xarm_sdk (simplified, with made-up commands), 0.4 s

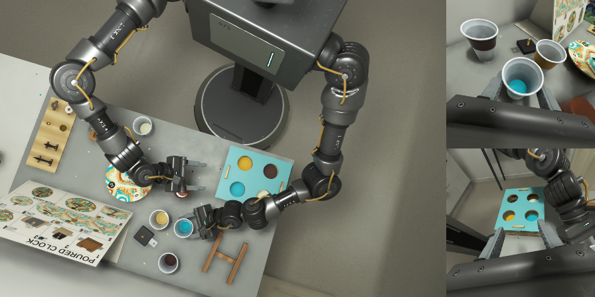R 489 51 206, -37 73 -57, 90 45 0, 64. L 673 78 58, 60 -59 -54, -70 -72 0, 59. Base. Camera 514 130 1344, -12 -5 -99, -48 88 1
right.set_servo_cartesian([488.5, 51.2, 205.9, -180.0, -54.9, 116.4])
right.set_gripper_position(494)
left.set_servo_cartesian([673.5, 78.4, 57.8, 179.6, -57.1, -43.8])
left.set_gripper_position(454)
base.move(0.0, 0.0, 0.0)

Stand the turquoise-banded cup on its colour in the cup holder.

right.set_servo_cartesian([488.7, 51.1, 205.8, -179.9, -55.0, 116.4])
left.set_servo_cartesian([672.1, 79.3, 82.1, 179.6, -57.1, -44.1])
left.set_gripper_position(435)
base.move(0.1, 0.0, 0.0)
